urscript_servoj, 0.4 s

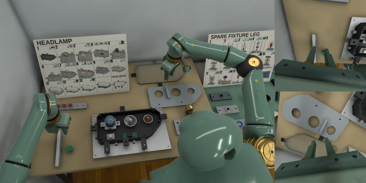R joints 129 27 -107 80 -103 105 -9, 607 -154 117, 1 0 -100, -43 90 0, 30. L joints 131 70 -106 103 -120 118 -32, 506 398 95, -1 0 -100, -41 -91 0, 28. Torso joints 170. Base. Camera 72 259 902, 52 -24 -82, -37 -93 4
servoj([2.2529, 0.4673, -1.8591, 1.3967, -1.8023, 1.8411, -0.1537]) # right
rq_move(185) # right
servoj([2.2879, 1.2211, -1.8445, 1.7928, -2.0928, 2.0523, -0.5559]) # left
rq_move(189) # left
set_torso([0.170])
set_base([0.000, 0.000, 0.0000])

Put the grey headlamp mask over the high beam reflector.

servoj([2.1694, 0.4998, -1.8234, 1.4696, -1.8679, 1.8019, 0.5212]) # right
servoj([2.2179, 1.2623, -1.8397, 1.7446, -2.1192, 1.9873, -0.4087]) # left
set_base([0.000, 0.000, 0.0001])
